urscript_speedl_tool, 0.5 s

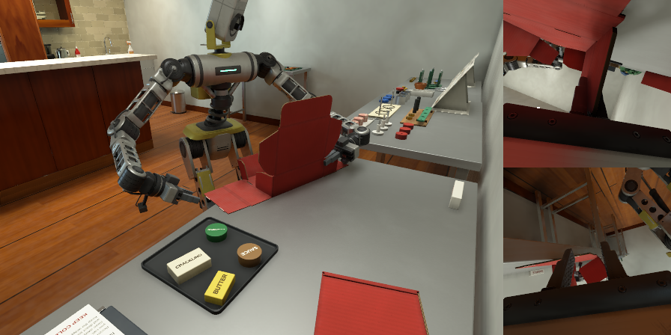R -200 494 855, 66 57 49, -59 0 81, 41. L 261 436 1000, -78 26 -57, 60 5 -80, 3. Base. Camera 1301, -1 42 91, 100 1 0

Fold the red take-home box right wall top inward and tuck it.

speedl(in_tool([-0.042, 0.001, 0.086, 0.01, 0.01, 0.02]), a=5) # right
rq_move(140) # right
speedl(in_tool([0.000, 0.000, 0.000, 0.00, 0.00, 0.00]), a=5) # left
rq_move(255) # left
set_base([0.000, 0.000, 0.000])
